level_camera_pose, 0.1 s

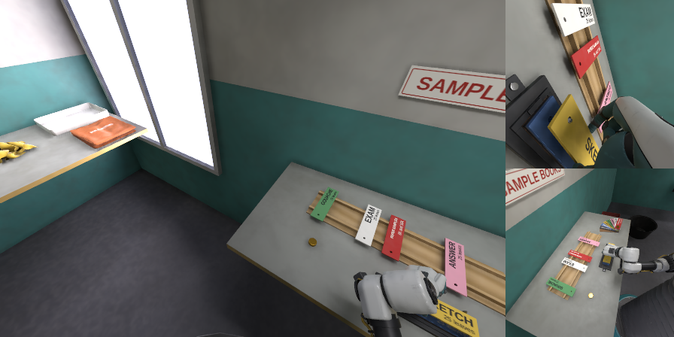R 448 605 183, 49 82 -30, 54 -1 84, 30, tips 15 15 124, 15 74 125, 6 45 63, -10 43 56, -22 42 51. Base. Camera 662, 0 64 77, 100 0 0
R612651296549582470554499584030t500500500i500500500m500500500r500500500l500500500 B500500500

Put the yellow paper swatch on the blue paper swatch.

R612653296549582470554499584014t501518497i502482496m500500501l501499501
